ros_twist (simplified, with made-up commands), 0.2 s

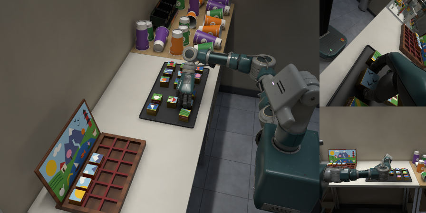R 406 -462 42, 0 0 -100, -2 100 0, 43, tips 15 16 125, 24 75 126, 7 74 126, -10 40 66, -21 39 59. Base. Camera 248 700 1032, 19 -73 -66, -97 -25 0

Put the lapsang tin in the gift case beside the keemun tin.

twist: {linear: {x: -0.001, y: -0.001, z: 0.048}, angular: {x: 0.00, y: 0.00, z: 0.00}}
gripper: {position: 0.028}
thumb: {thumb_x: 0.004, thumb_y: 0.052, thumb_z: -0.004}
index: {index_x: -0.004, index_y: -0.022, index_z: -0.004}
middle: {middle_x: 0.000, middle_y: 0.006, middle_z: -0.003}
ring: {ring_x: 0.000, ring_y: -0.001, ring_z: -0.010}
little: {little_x: -0.001, little_y: 0.000, little_z: -0.009}
cmd_vel: {linear: {x: 0.000, y: 0.000}, angular: {z: 0.00}}
